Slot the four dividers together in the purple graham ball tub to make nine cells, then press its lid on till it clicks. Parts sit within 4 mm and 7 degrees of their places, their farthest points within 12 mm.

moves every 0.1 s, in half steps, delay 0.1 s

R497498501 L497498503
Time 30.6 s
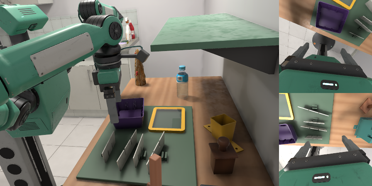C525 R474575376501600501501501400110e412536307 L451565461500600500500500400110e461524553

B495498495
B482495481
B467491466
B457488456
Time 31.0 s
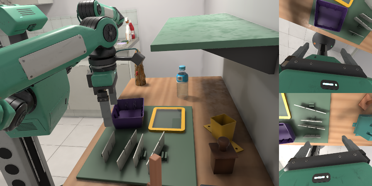C525 R468575371500600500497500400110e405536305 L448566458499600500496500400110e460524550

B457487456
L500500500 B464489463
B480494479
hold
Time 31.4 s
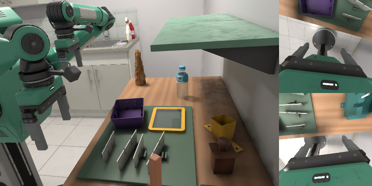C525 R437575353502600501485501401110e369536297 L427565442501600501484501401110e453524533

hold
hold
hold
hold
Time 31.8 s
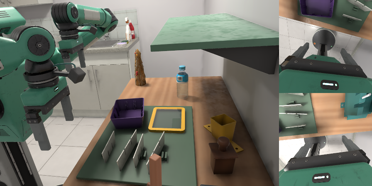C525 R440575355500600500485500401110e367536297 L431566444500600500485500401110e453524532

hold
hold
hold
R501498504
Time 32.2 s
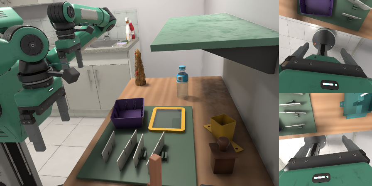C525 R438575354501600501485501401110e366536296 L429565443500600500484500401110e453524532

R497498501500500500460 L497498503500500500460
R502502505500506500460 L498502510500500500460
R515508512501514498460 L506510525500500500460
R532516522501528498460 L517520548500502500460
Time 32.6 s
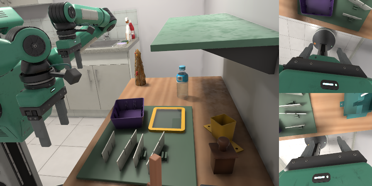C525 R439576354501600501482501402067e367536297 L429566444500600501484501401072e453524532

R547522530501540496471 L524530570498502499460
R555528535501548496500e546472525 L528536582498502499460e490544586
R559530536501552496500e551470529 L528538589500502500476e484546592
R561532537502554494500e556472533 L529540591e479552592
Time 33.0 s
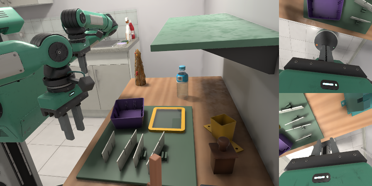C525 R450581360503600501453503412030e374532300 L435573458500600500483500401000e452532547

R561532537502554494500e556476533 L529540591e473558592
R561534537502554494500 L531542592501502498500e465560592
R562532535502554494500e563498531 L531540592e457558589
R562532535504556495500e566508528 L531540592500502500500e448558585
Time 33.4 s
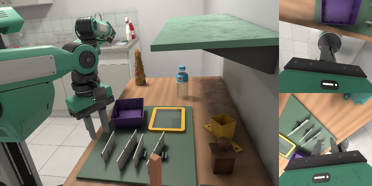C525 R464589368506600501423506437030e386526308 L442582478501600500481500402000e446544567

R562534535504556495500 L529540589e446556580
R562534535502554494500 L529540589500502500500e439554574
R562532535502554494500 L529540589501502498500e435550568
R562532535502554494500 L529540591501502498500e430548564
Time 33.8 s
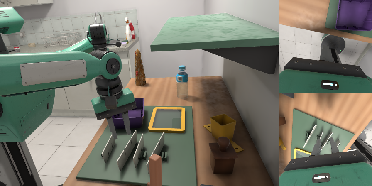C525 R478596376510600500404509473030e399526315 L449591497500600499480499402000e434556585

R561532532502554494500 L529540589e432544554
R561532532502554494500e562514546 L531540590e429540549
R561532532502554494500e562530539 L530540587500502500500e432534541
R557540529504550495500e559528543 L527538584
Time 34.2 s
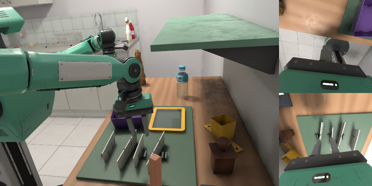C525 R491603383512599497402512513030e412526326 L456600517500600499479499402000e418565598

R551548525504544495500 L525536579503502499500
R532550518501532496500 L520528562
R514544509501516498500 L514518543501502498500
R502528501 L506508524
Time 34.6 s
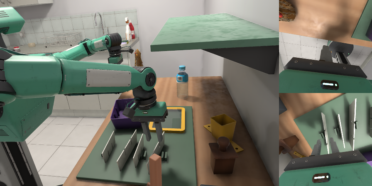C525 R500612388513599496409514539030e423531334 L461607531500600500478500402000e405571604

R498512495 L502500507
R497500497501500498500
hold
hold
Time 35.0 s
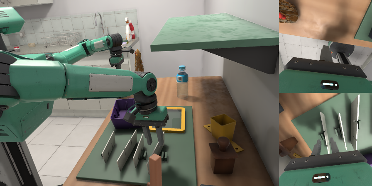C525 R501616388514599496410514541030e424532335 L462608534501600500477500403000e403571605

hold
hold
R495496496 L495496496
hold
hold
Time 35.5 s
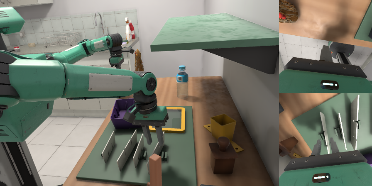C525 R501616388514599496410514541030e424532334 L462608534501600500477500403000e403571605

hold
R498520499502500507500
R500538500505500515500
R500542500507500517500 L499498497
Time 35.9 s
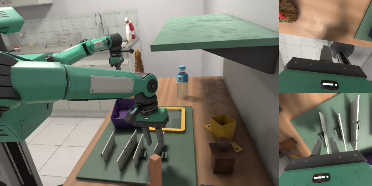C525 R501619388510599497410511541030e425533335 L462608534501600500477500403000e403571605

R498530499507500515500
R496514501
R498502499501500503500
hold
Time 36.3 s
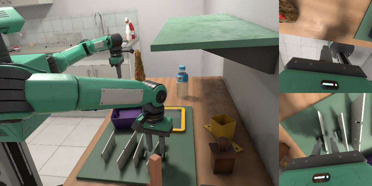C525 R501624388501600500409501542030e428540335 L462608534501600500477500403000e403571605

hold
hold
R496498499
R496498499500500500470
hold
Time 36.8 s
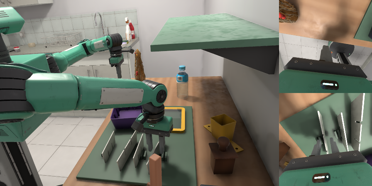C525 R501624389501600500409501542030e428540336 L462608534501600500477500403000e403571605

hold
hold
R498490499
R499474497
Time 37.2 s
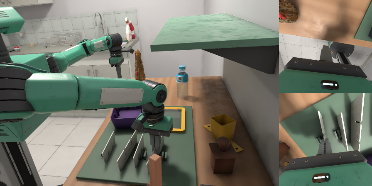C525 R501624389501600500409501542002e428540336 L462608534501600500477500403000e403571605

R496452499498500493500
R494432500497500484500e474454497
R486428514496498482500
R478440537497494486500
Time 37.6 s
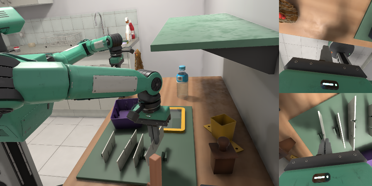C525 R501613389508600499409508542002e425534335 L462608534501600500477500403000e403571605

R471460562498490493500
R464480581500488500500
R458492593501486504500
R456494597500484506500
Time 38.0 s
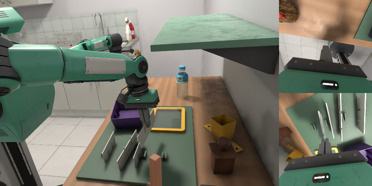C525 R494606403512599498407512535002e423527339 L462608534501600500477500403000e403571605

R456494597500484506500e525488556
R457496595502486505500e524490558
R456496597502486505500e523494559
R455496596502484505500e524498562
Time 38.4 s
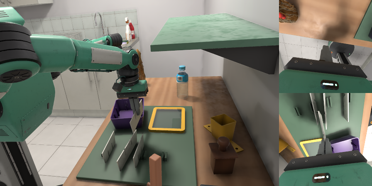C525 R485606425508600499403508524002e428524350 L462608534501600500477500403000e403571605

R457496595501484504500
R457496595500484506500
R459496591500486506500
R462498586502486505500
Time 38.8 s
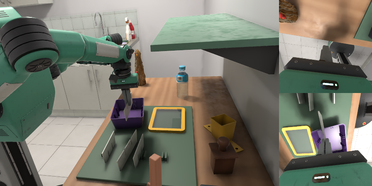C525 R476605445504600500401504512002e433523364 L462608534501600500477500403000e403571605

R469504568503490503500
R479512541501492503500
R489512519
R494506504
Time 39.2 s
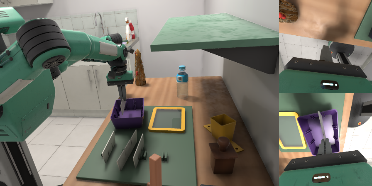C525 R471607458501600500400501505002e436525374 L462608534501600500477500403000e403571605

hold
hold
R498498499
R496508499e502500507
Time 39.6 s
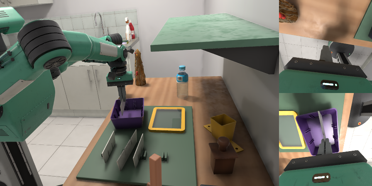C525 R470608458501600501400501505002e436525375 L462608534501600500477500403000e403571605

R493526495
R493534495
R495532496
R496524499
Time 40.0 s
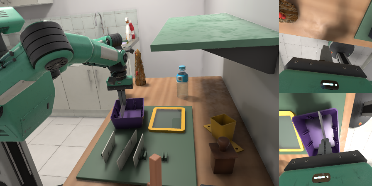C525 R470613458501600500400501505002e437526375 L462608534501600500477500403000e403571605

R494518498
R496512499
R498512499
R500512500
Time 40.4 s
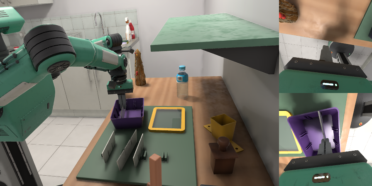C525 R470617458501600500400501505002e438528376 L462608534501600500477500403000e403571605

R497512501
R496508501
hold
hold
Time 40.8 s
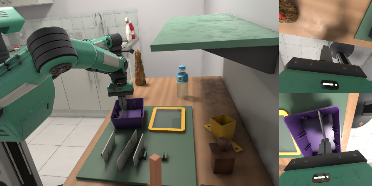C525 R470620459501600500400501505002e439530376 L462608534501600500477500403000e403571605

R499498497
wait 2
R498508499
R497518501
R497522501
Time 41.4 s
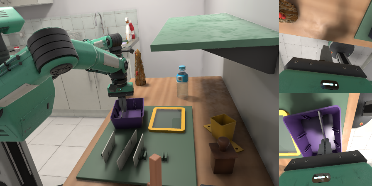C525 R470621459501600500400501505002e439530376 L462608534501600500477500403000e403571605

R498518499
hold
hold
hold
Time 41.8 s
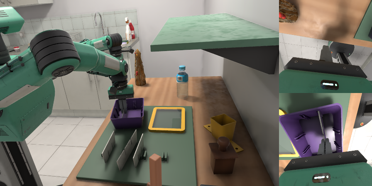C525 R470624459501600500400501505002e440532377 L462608534501600500477500403000e403571605

R496506499500500500528
hold
hold
hold
R497494497
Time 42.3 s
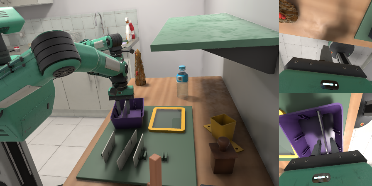C525 R470625459501600500400501505030e440532378 L462608534501600500477500403000e403571605

R499480497
R498462495
R499448480500504500500e483472483
R502446460500506500500
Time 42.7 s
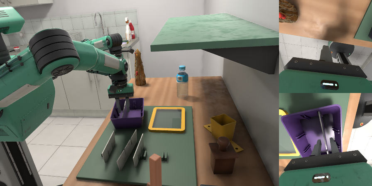C525 R470621459501600500400501505030e439530377 L462608534501600500477500403000e403571605

R504462429500508500500
R506484407500512500500
R507496392500514500500
R508500390500516500500e471496421
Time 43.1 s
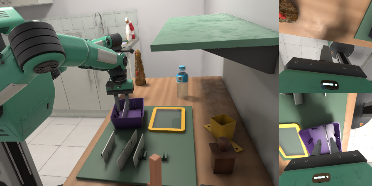C525 R471613445501600500401501512030e434525364 L462608534501600500477500403000e403571605

R508500390500516500500
R507500392500514500500
R506500389498514499500
R508500390498516499500e463506431
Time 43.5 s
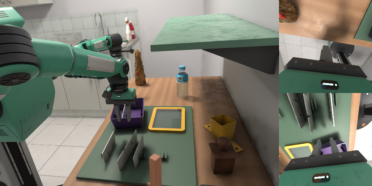C525 R473613425501600501402501522030e427525346 L462608534501600500477500403000e403571605

R507502398499514502500e465508438
R505506408499512502500e468512446
R503516433500508500500
R501520462498506499500
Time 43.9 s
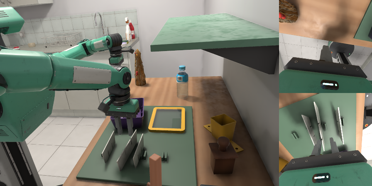C525 R475614400501600500406501533030e419527332 L462608534501600500477500403000e403571605

R499514485
hold
hold
hold
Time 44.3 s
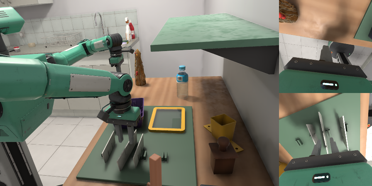C525 R476617395501600500406501535030e418529329 L462608534501600500477500403000e403571605

R499516497
R501534496
R501538496502500501500
R499528497
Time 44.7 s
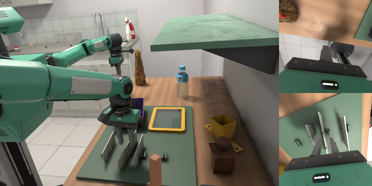C525 R476621395501600499406501535030e419530330 L462608534501600500477500403000e403571605

hold
R496502499
hold
hold
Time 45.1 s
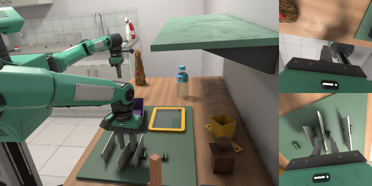C525 R476625395501600500406501535030e420532329 L462608534501600500477500403000e403571605

R498498499501500498470
hold
hold
hold
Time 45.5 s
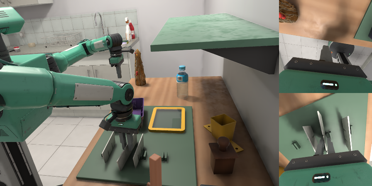C525 R476625395501600500406501535003e420532329 L462608534501600500477500403000e403571605

R498496499
R499484497
R498466499
R497440501500498500500e486474503
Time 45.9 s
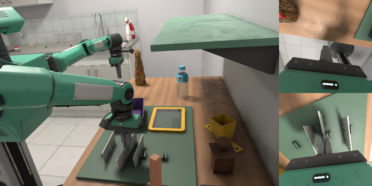C525 R476623395501600500406501535002e419532329 L462608534501600500477500403000e403571605

R498424510e486468510
R501430532500496500500e500472523
R503446556500492500500e515478540
R504468578500488500500e533484556
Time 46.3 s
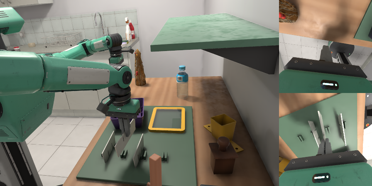C525 R476610398502600500406501533002e417526331 L462608534501600500477500403000e403571605

R505486591500488500500e542494566
R505496599500486500500e546500574
R506498600502486501500e544502578
R506496600502486501500
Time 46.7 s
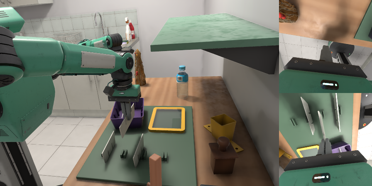C525 R478606417501600500403501525002e425523345 L462608534501600500477500403000e403571605

R505498599501486498500
R505498599501486498500
R505498598501486498500
R505498591502486501500
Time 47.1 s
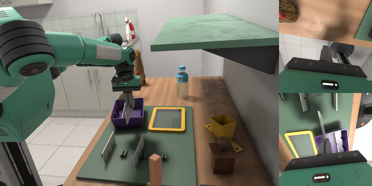C525 R479606439501600500401501514002e433524362 L462608534501600500477500403000e403571605

R504502582502488501500e522514574
R501510556501492498500
R499514532501496498500
R498510510
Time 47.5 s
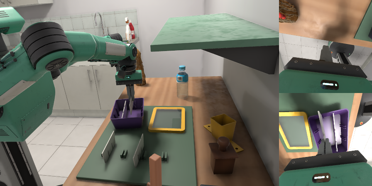C525 R480607457501600500400501506002e437527376 L462608534501600500477500403000e403571605

hold
hold
hold
R495514496
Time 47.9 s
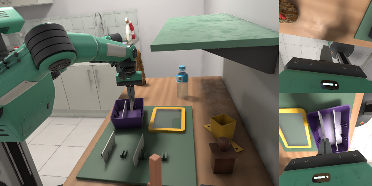C525 R481608458501600501400501506002e438528378 L462608534501600500477500403000e403571605

R495528496
R495532496
R496526499
R498520499
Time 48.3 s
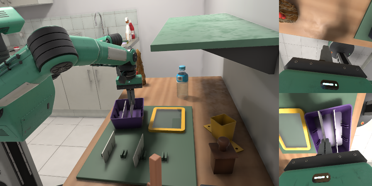C525 R480613458501600501400501506002e439530378 L462608534501600500477500403000e403571605

R499516497
R498512499
R496512501
R496512501
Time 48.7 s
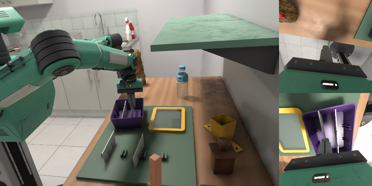C525 R480617458501600501400501506002e440532378 L462608534501600500477500403000e403571605

R498512499
hold
hold
R499498497
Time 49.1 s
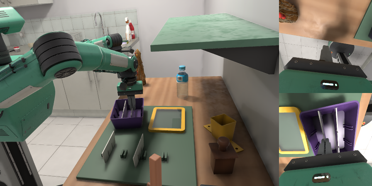C525 R480620458501600501400501506002e441533378 L462608534501600500477500403000e403571605

hold
R498500499
R496508499
R496518499
R496520499
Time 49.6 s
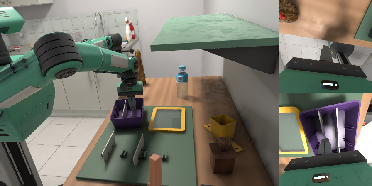C525 R480621458501600501400501506002e441534379 L462608534501600500477500403000e403571605

R496516499
R498508499
hold
hold
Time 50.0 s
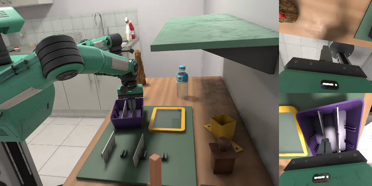C525 R480624458501600501400501506002e442535379 L462608534501600500477500403000e403571605

hold
R498504499500500500528
hold
hold
hold
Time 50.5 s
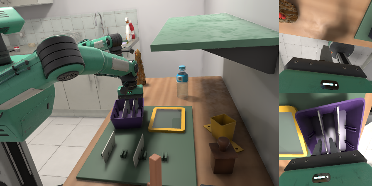C525 R480624458500600500400500505025e442536379 L462608534501600500477500403000e403571605

R497486497
R497472497
R495456490
R488446474e481466481
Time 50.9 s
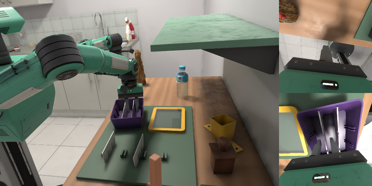C525 R480623458501600500400501506030e441534379 L462608534501600500477500403000e403571605

R479452452500504500500e476462460
R469472427500506500500
R462490410500508500500
R461496401500508500500
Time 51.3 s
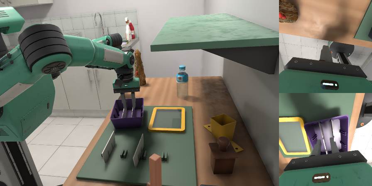C525 R476613449501600500400501508030e436527369 L462608534501600500477500403000e403571605

R459498400500508500500
R457500402500508500500e457488419
R459500402498508499500e454488422
R459500402497508501500e450494420
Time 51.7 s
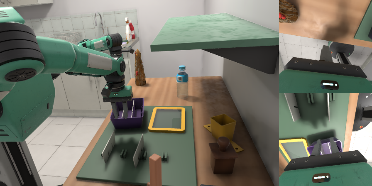C525 R469613431501600501401501513030e428524350 L462608534501600500477500403000e403571605

R460502405499508502500e449500422
R463506408500506500500e450504427
R470510430500504500500
R480518455499504502500
